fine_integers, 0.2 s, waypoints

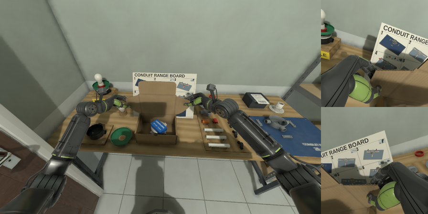R 619 -121 1015, 28 77 -57, 94 -34 -1, 23, tips 15 29 124, 21 67 125, 4 68 125, -12 67 122, -28 69 109. L 620 213 987, 27 -77 -58, -94 -33 0, 19, tips 15 -32 123, 24 -66 125, 6 -67 124, -10 -40 65, -21 -39 59. Base. Camera 108 4 1432, 74 3 -67, 5 -100 0
61942,-12117,101483,-19658,-13695,-10163,2296,1525,2937,12357,2092,6685,12534,412,6783,12520,-1241,6681,12176,-2787,6897,10915,61997,21308,98718,19569,-13858,10194,1940,1536,-3207,12273,2356,-6560,12483,632,-6734,12443,-999,-4033,6478,-2140,-3942,5858,0,0,0

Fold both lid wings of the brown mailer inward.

61888,-12122,101471,-19662,-13699,-10161,2309,1525,2637,12457,2092,6585,12534,312,6783,12520,-1243,6673,12179,-2779,6880,10914,61901,21218,98700,19566,-13855,10196,2078,1536,-2707,12473,2356,-6660,12583,632,-6634,12543,-999,-4032,6578,-2140,-3942,5958,-12,-4,0
